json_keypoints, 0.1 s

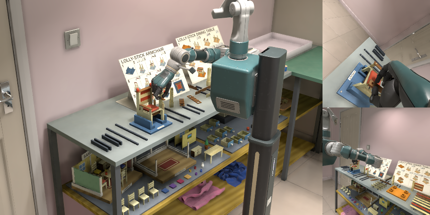R 424 -3 130, 18 -1 -98, 18 98 3, 3, tips 18 33 107, 19 57 108, 7 44 68, -10 41 61, -21 40 55. Base. Camera -649 1665 1037, 49 -76 -43, -84 -54 1
{"arm": {"points": [402.7, -2.3, 248.1, 422.3, -14.3, 129.7, 426.3, 8.2, 130.3], "thumb": [17.5, 32.8, 107.2], "index": [18.6, 57.3, 107.9], "middle": [6.6, 44.1, 67.9], "ring": [-9.9, 41.5, 60.6], "little": [-21.2, 39.9, 54.8]}, "base": [0.0, 0.0, 0.000]}

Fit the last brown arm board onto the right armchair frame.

{"arm": {"points": [404.1, -1.0, 247.0, 422.1, -12.5, 128.6, 425.6, 7.2, 128.9], "thumb": [17.6, 35.5, 105.3], "index": [19.3, 54.6, 106.1], "middle": [6.6, 44.1, 67.6], "ring": [-10.0, 41.6, 60.7], "little": [-21.2, 40.4, 54.4]}}
